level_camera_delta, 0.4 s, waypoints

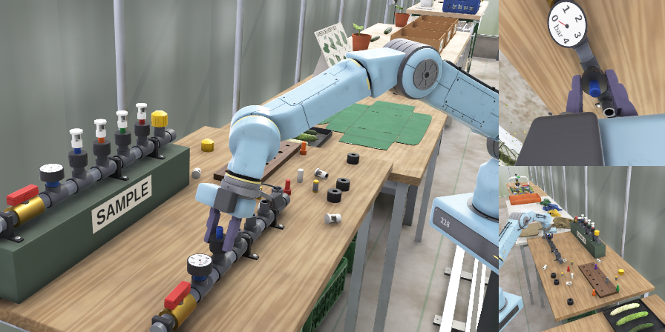R -16 486 844, -21 94 -27, -78 0 63, 32. Base. Camera 571, 2 37 93, 100 -5 0

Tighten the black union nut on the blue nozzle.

R491500495500581500492 B500500500
